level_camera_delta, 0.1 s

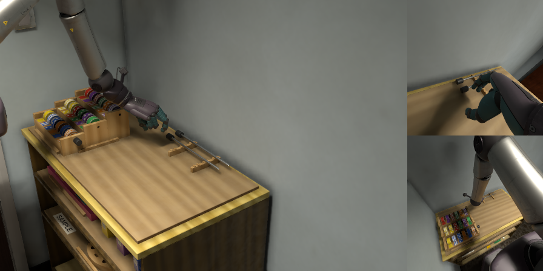R -162 705 1411, 20 95 24, 96 -14 -26, 48, tips 15 16 125, 24 78 125, 6 79 125, -9 40 66, -21 39 59. Base. Camera 784, 0 46 89, 100 0 0

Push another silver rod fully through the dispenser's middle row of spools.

R524504510505526497499i499501500m500500500r500500500l501500499 B500500500
